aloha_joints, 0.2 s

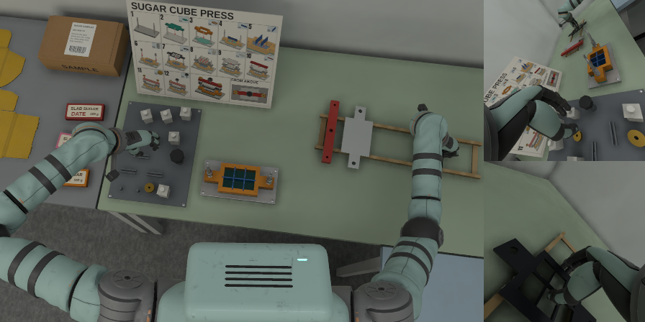R joints 37 37 -3 58 141 114 -127, 514 -539 16, 0 0 -100, -15 -99 0, 39, tips 13 12 104, 18 63 105, 3 64 105. L joints 40 86 -45 114 111 -50 -10, 438 289 144, 0 0 -100, -58 82 0, 24, tips 13 -21 104, 19 -58 105, 5 -57 105. Torso joints 263. Base. Camera 83 21 1234, 29 1 -96, 4 -100 0
[0.695, 1.494, -0.791, 1.988, 1.932, -0.879, -0.183, 0.29, 0.013, -0.021, 0.104, 0.019, -0.058, 0.105, 0.005, -0.057, 0.105, 0.650, 0.646, -0.057, 1.017, 2.458, 1.996, -2.208, 0.48, 0.013, 0.012, 0.104, 0.018, 0.063, 0.105, 0.003, 0.064, 0.105, 0.263, 0.000, 0.000, 0.000]

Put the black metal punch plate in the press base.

[0.694, 1.495, -0.791, 1.988, 1.932, -0.878, -0.183, 0.30, 0.013, -0.021, 0.104, 0.019, -0.057, 0.105, 0.005, -0.057, 0.105, 0.650, 0.649, -0.057, 1.019, 2.458, 2.000, -2.211, 0.30, 0.014, 0.031, 0.101, 0.017, 0.051, 0.103, 0.003, 0.056, 0.103, 0.263, 0.000, 0.000, 0.000]
